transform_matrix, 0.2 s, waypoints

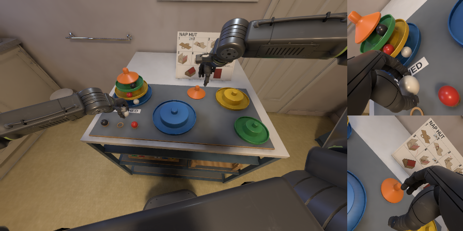R 519 -224 238, 0 0 -100, 99 -11 0, 49, tips 13 9 105, 20 71 106, 5 71 105, -8 34 56, -18 33 50. L 526 147 89, 0 0 -100, -98 20 0, 28, tips 13 -18 104, 20 -60 105, 5 -58 105, -8 -34 53, -17 -33 48. Base. Head -11 52. Camera 127 -15 526, 61 -12 -78, -20 -98 0
right matrix: 0.109 0.994 0.001 0.519 0.994 -0.109 0.002 -0.224 0.002 0.000 -1.000 0.238; gripper: 0.049; thumb: 0.013 0.009 0.105; index: 0.020 0.071 0.106; middle: 0.005 0.071 0.105; ring: -0.008 0.034 0.056; little: -0.018 0.033 0.050
left matrix: -0.202 -0.979 -0.003 0.526 -0.979 0.202 0.001 0.147 -0.001 0.003 -1.000 0.089; gripper: 0.028; thumb: 0.013 -0.018 0.104; index: 0.020 -0.060 0.105; middle: 0.005 -0.058 0.105; ring: -0.008 -0.034 0.053; little: -0.017 -0.033 0.048
base: 0.000 0.000 0.000
head: -0.200 0.899

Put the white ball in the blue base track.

right matrix: 0.165 0.986 -0.001 0.534 0.986 -0.165 0.003 -0.283 0.003 -0.001 -1.000 0.216; gripper: 0.050; thumb: 0.013 0.008 0.105; ring: -0.008 0.035 0.055; little: -0.018 0.033 0.051
left matrix: -0.301 -0.954 -0.005 0.537 -0.954 0.301 0.002 0.082 0.000 0.005 -1.000 0.093; gripper: 0.013; thumb: 0.013 -0.026 0.103; index: 0.019 -0.054 0.105; middle: 0.005 -0.055 0.104; ring: -0.008 -0.034 0.052; little: -0.017 -0.033 0.047
